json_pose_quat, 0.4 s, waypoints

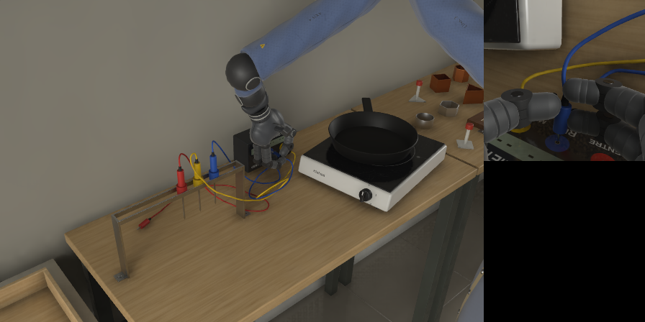R 766 -322 904, -16 -38 -91, 18 90 -40, 3, tips 0 -15 158, 15 8 160, -15 13 160. Base. Camera 127 800 1727, 48 -69 -54, -83 -56 -1
{"arm": {"position": [0.766, -0.322, 0.904], "rotation": [0.058, -0.104, -0.972, 0.201], "gripper": 0.003, "thumb": [0.000, -0.015, 0.158], "index": [0.015, 0.008, 0.160], "middle": [-0.015, 0.013, 0.160]}, "base": [0.000, 0.000, 0.000]}

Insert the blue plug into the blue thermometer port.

{"arm": {"position": [0.773, -0.327, 0.896], "rotation": [0.059, -0.104, -0.972, 0.200], "gripper": 0.000, "thumb": [0.000, 0.000, 0.149], "index": [0.015, -0.004, 0.153], "middle": [-0.015, 0.000, 0.153]}}
